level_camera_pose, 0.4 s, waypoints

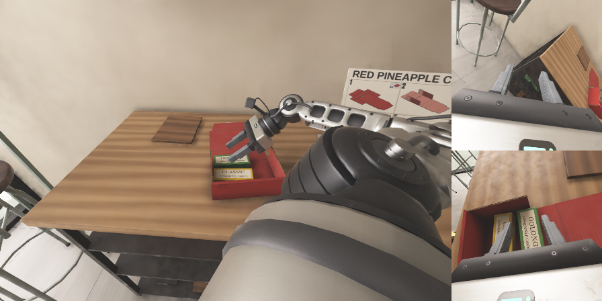R 18 343 419, -76 64 -6, -8 0 100, 56. L -550 268 -22, -15 57 81, 80 -41 44, 50. Base. Head -57 39. Camera 1264, 0 63 78, 100 0 0
R504586355424564494492500600056 L362567245485557581580459544050 B500500500 E500500

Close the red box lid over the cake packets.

R510569347424564493491500600056 L362567244 E501500
